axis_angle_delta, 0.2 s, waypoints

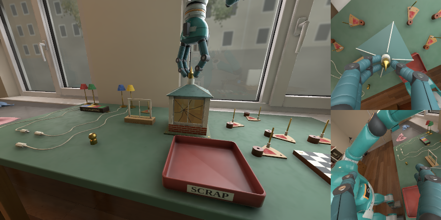R 380 -65 358, -9 93 -37, 90 -8 -43, 126, tips 0 -75 146, 12 74 147, -12 74 147. L 608 -25 200, 0 0 -100, -68 -74 0, 20, tips 0 19 145, 12 -18 147, -12 -18 146. Base. Head 7 17. Camera 188 11 197, 95 11 -30, 12 -99 0

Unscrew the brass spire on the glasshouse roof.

left position: 0.0 0.0 0.0; rotation: 0.00 0.00 -1.00 30.0; gripper: 1.6; thumb: 0.0 -0.3 0.0; index: 0.0 0.3 0.0; middle: 0.0 0.3 0.0
base: 0.0 0.0 0.0
head: 0.1 0.0
